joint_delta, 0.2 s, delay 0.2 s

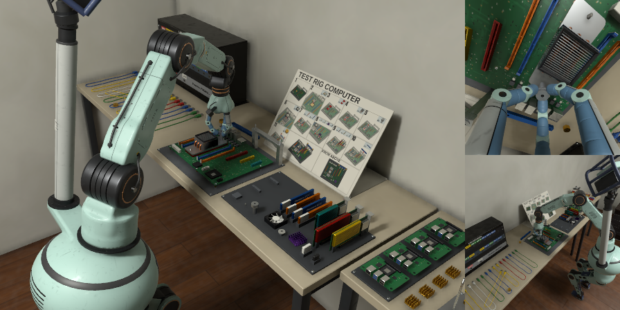R joints -28 30 82 -6 58 -59, 482 264 58, 0 0 -100, -1 100 0, 17, tips 0 -16 145, 14 8 146, -14 9 146. Torso joints 156. Base. Camera -385 -991 891, 50 69 -52, 81 -59 0

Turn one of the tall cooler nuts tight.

R501500500502502992486t500506497i489496495m510493495 B500500500
